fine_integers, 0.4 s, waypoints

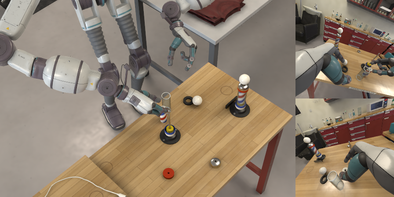R 653 -99 116, 0 73 -68, 100 0 1, 25, tips 21 26 153, 22 89 155, 8 54 93. L 520 81 144, 43 -64 -64, -83 -56 0, 39, tips 22 -17 154, 21 -98 155, 9 -54 93. Base. Camera 1676 -664 1565, -57 28 -77, 51 86 -6
65349,-9871,11569,-17388,-17428,-7576,2503,2120,2649,15296,2244,8942,15454,828,5443,9289,51995,8114,14370,22359,-11921,10421,3854,2172,-1725,15362,2131,-9811,15478,855,-5428,9253,0,0,0

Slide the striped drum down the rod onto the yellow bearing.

65185,-9762,8887,-17372,-17421,-7565,2509,2119,2747,15296,2146,8843,15455,815,5482,9305,51990,8141,14409,22356,-11924,10423,3921,2199,-1661,15360,2125,-9825,15479,856,-5481,9212,16,2,1
